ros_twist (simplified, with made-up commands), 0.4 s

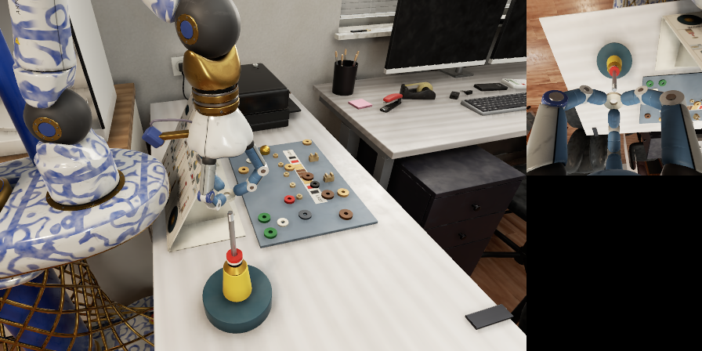R 335 -256 280, 1 0 -100, 57 82 0, 23, tips 0 -20 132, 16 9 132, -17 9 133. Base. Camera 284 -670 607, 21 79 -57, 96 -27 -1

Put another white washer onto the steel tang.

twist: {linear: {x: 0.007, y: 0.002, z: -0.072}, angular: {x: 0.00, y: 0.00, z: 0.00}}
gripper: {position: 0.008}
thumb: {thumb_x: 0.000, thumb_y: 0.000, thumb_z: 0.000}
index: {index_x: 0.000, index_y: 0.000, index_z: 0.000}
middle: {middle_x: 0.000, middle_y: 0.000, middle_z: 0.000}
cmd_vel: {linear: {x: 0.000, y: 0.000}, angular: {z: 0.000}}
